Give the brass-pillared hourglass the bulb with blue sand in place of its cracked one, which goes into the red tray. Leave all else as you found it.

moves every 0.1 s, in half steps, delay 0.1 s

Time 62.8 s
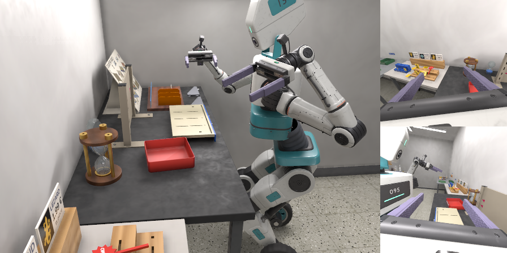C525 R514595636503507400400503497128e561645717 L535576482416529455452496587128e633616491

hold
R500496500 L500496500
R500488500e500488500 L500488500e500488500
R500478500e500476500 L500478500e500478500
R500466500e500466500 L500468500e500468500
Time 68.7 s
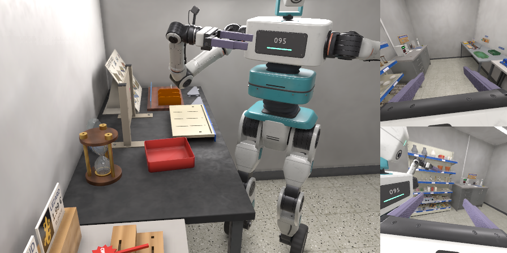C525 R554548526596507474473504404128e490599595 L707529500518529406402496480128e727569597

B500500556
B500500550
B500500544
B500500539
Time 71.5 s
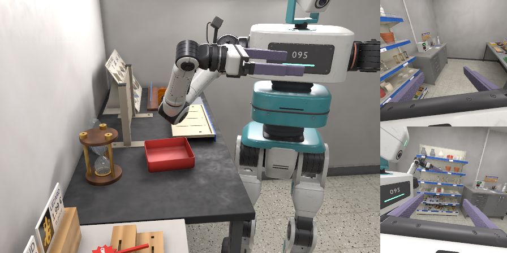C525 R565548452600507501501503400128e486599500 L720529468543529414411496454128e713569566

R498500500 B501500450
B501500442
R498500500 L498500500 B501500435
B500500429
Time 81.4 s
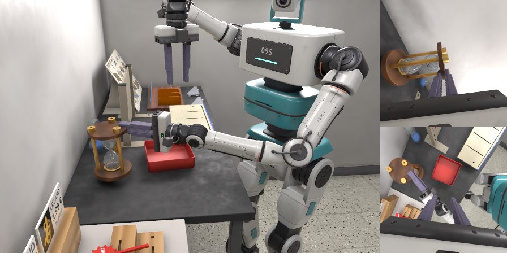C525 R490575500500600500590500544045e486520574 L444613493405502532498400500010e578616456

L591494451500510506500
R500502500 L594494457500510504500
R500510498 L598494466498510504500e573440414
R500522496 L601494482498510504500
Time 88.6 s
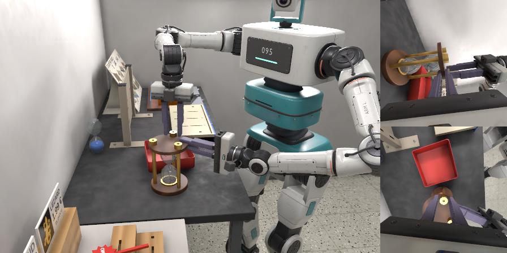C525 R486619493500600500595500468035e477552567 L493622485412500548500400500010e616598421

R500500500500610500500e502488498
R500500500500610500500
R502498500500610500500
R500500500500610500500
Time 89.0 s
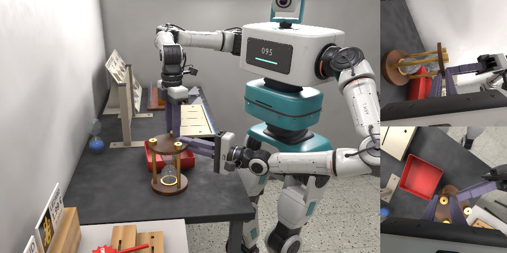C525 R486619493500600500541501409035e477550567 L493622485412500548500400500010e616598421

R500500500500610500500
R500500500500610500500
R502500500498610500500
R502500500498610500500e500490502
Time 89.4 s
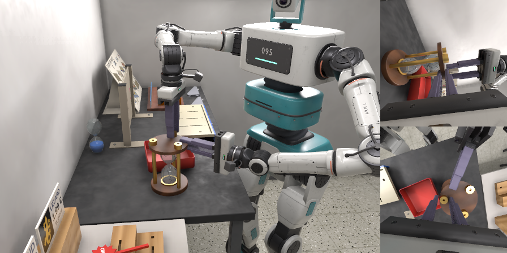C525 R486619492500600501459500409035e477550567 L493622485412500548500400500010e616598421

R500500500500610500500
R500500500500610500500
R500500500500610500500
R500498500500610500500
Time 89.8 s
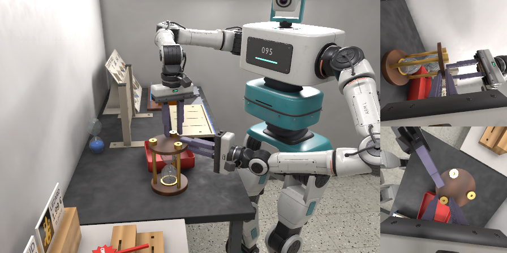C525 R486619492500600500405500469035e477548567 L493622485412500548500400500010e616597421

R500500500500610500500e502488500
R500500500500610500500
R500500500500608500500
R500500500500608500500
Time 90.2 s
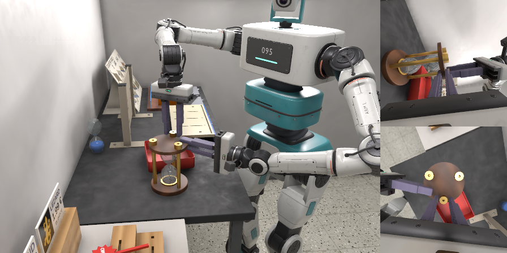C525 R486619492500600500413500549035e478546567 L493622485412500548500400500010e616598421

R500500500500610500500
R500500500500610500500
R500500500500610500500e504484498
R500500500500610500500
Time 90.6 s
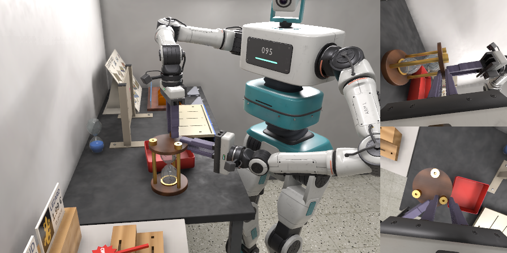C525 R486619492500600500478500597035e478545567 L493622485412500548500400500010e616598421

R500498500500610500500
R500500500502610500500
R500500500502608500500
R502500500500604500500
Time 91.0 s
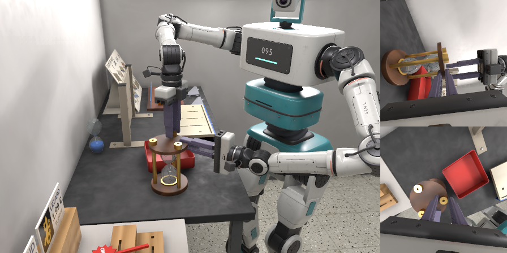C525 R485619492500600500557500582035e479542567 L493622485412500548500400500010e616598421

R502500500500594500500
R500498500500558500500
hold
hold
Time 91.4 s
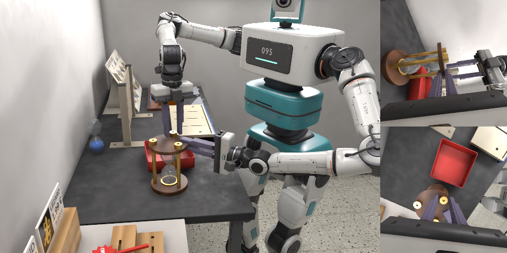C525 R486619492500600500592500540035e479540566 L493622485412500548500400500010e616598421

R500502500500500500465
hold
R500500500
hold
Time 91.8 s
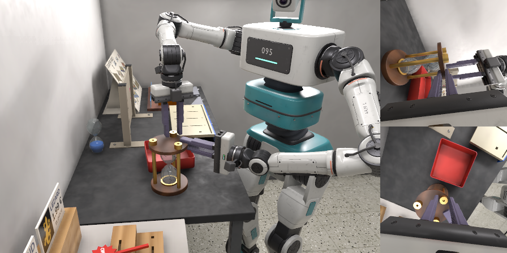C525 R486619492500600500592500540027e479540567 L493622485412500548500400500010e616598421

hold
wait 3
R500498500500454500500
R500498500500406500500
R500498500500390500500e498506502
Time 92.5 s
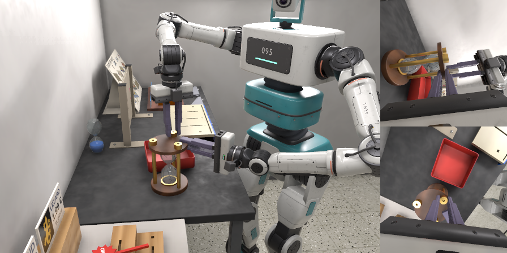C525 R486619492500600500585500552024e479540566 L493622484412500548500400500010e616598421

R500500500500390500500
R500500500500390500500
R500500502498392500500
R500498500498392500500
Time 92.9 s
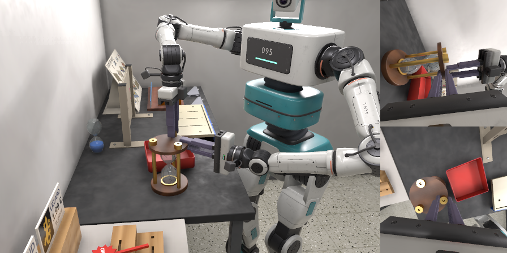C525 R486619492500600500519500598024e479543567 L493622484412500548500400500010e616598421

R500498500500390500500
R500498500500390500500
R500498500498390500500
R500500502498390500500e498504502
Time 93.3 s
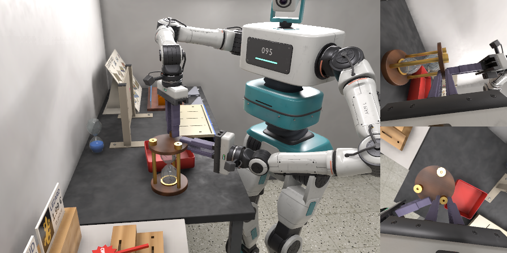C525 R486619492500600500440500580024e478545567 L493622484412500548500400500010e616598421

R500498500500390500500
R500498500500390500500
R500498500500390500500
R500500502500390498500
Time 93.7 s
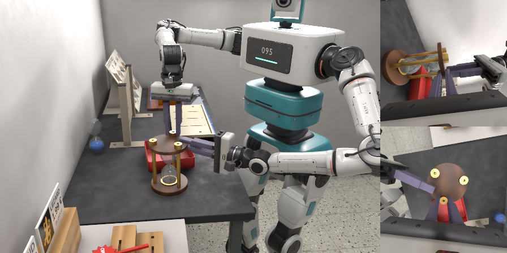C525 R486619492500600500400500510024e478547567 L493622485412500548500400500010e616598421

R500500502500390498500
R500500502500390500500
R500500500500390500500
R500498500500390500500e500500500
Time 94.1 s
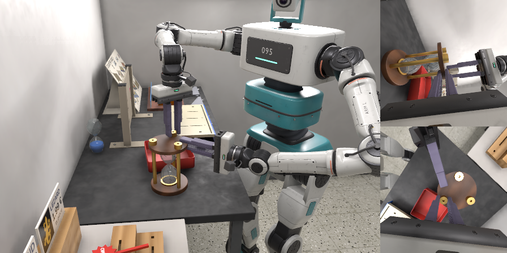C525 R486619492500600500426500433024e477549567 L493622485412500548500400500010e616598421

R500498500500390500500
R500498500500390500500
R500500502500390500500
R500498502500390500500
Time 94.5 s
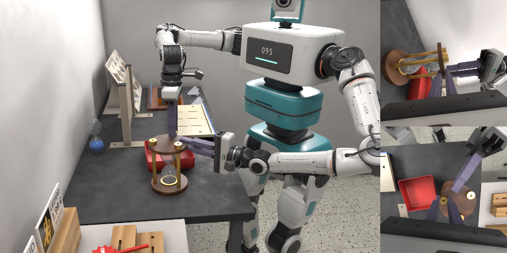C525 R486619492500600500500500400024e477550567 L493622485412500548500400500010e616598421

R500498500502390500500
R500498500502390500500
R500500500500390500500
R500500502500392500500
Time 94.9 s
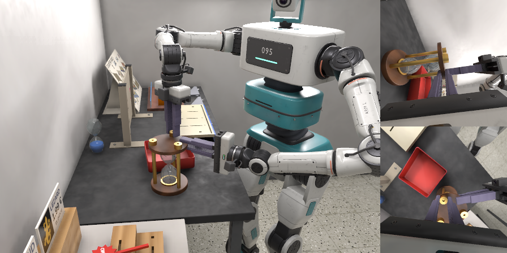C525 R486619492500600500574500433024e477552567 L493622484412500548500400500010e616598421

R500500500500402500511e500496502
R500498500500440500500
hold
hold
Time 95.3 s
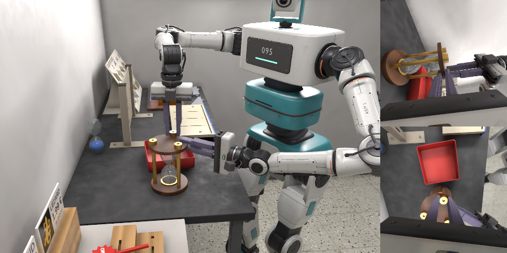C525 R486619492500600500600500493024e477552567 L493622485412500548500400500010e616598421

R500500500500500500500
hold
hold
hold
hold
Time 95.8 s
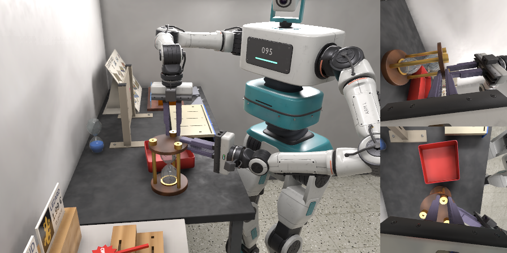C525 R486619492500600500600500494034e477552567 L493622485412500548500400500010e616598421

hold
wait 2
R500500500500546500500
R500500500500592500500
R500500500502608500500
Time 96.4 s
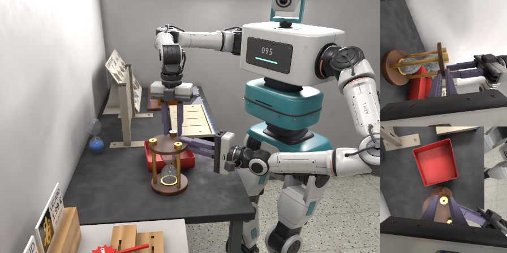C525 R486619492500600500596500471035e477552567 L493622485412500548500400500010e616598421

R500500502502610500500
R502498500500610500500
R502498500500610500500
R500500500500610500500
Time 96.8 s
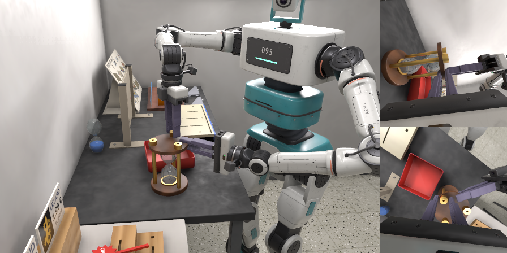C525 R486619492500600500543500410035e477551567 L493622485412500548500400500010e616598421

R500500500500610500500e502486500
R500500500500610500500
R500498500500610500500
R500500500500610500500
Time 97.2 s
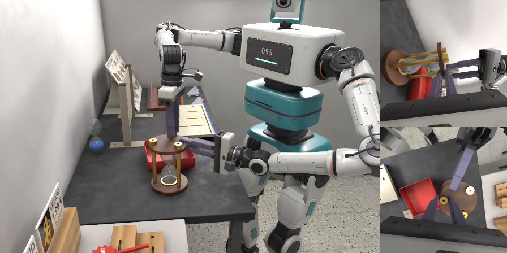C525 R486619492500600500462500408035e477549567 L493622485412500548500400500010e616598421

R500500500500610500500
R500500500500610500500
R500500500500610500500
R500500500500610500500
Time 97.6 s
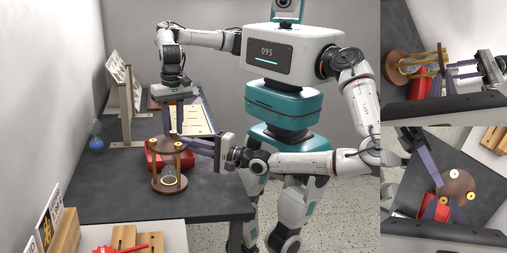C525 R486619492500600500406500466035e478548567 L493622485412500548500400500010e616598421

R500500500500608500500
R502500502500608500500
R500500502500610500500e502484500
R500500500500610500500
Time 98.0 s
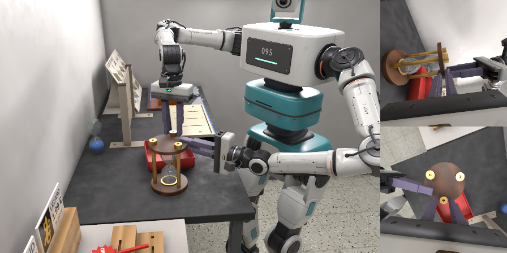C525 R486619493501600500411501546035e478547567 L493622485412500548500400500010e616598421

R500498498500610500500
R500500500502610500500
R500500500502610500500
R500500500500610500500
